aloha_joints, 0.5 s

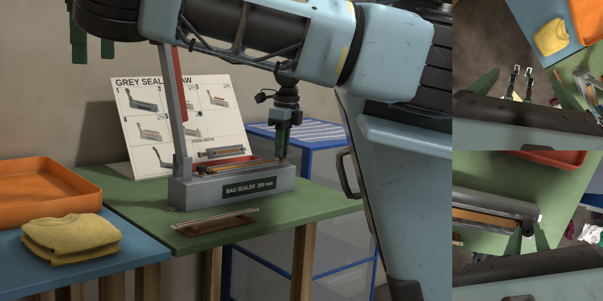R joints 43 119 -70 116 102 -41 17, 211 -593 103, 2 1 -100, -34 -94 -1, 25. L joints 119 9 -71 76 -85 112 -110, 496 20 379, 0 0 -100, 0 -100 0, 110. Torso joints 465. Base. Camera 177 868 441, 12 -97 -23, -99 -13 4
[2.074, 0.157, -1.242, 1.328, -1.483, 1.955, -1.925, 1.00, 0.756, 2.081, -1.216, 2.027, 1.783, -0.719, 0.295, 0.23, 0.465, 0.000, 0.000, 0.000]

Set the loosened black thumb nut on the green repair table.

[2.075, 0.157, -1.241, 1.332, -1.482, 1.955, -1.922, 1.00, 0.854, 2.076, -1.272, 2.033, 1.746, -0.769, -0.857, 0.17, 0.465, 0.000, 0.000, 0.000]
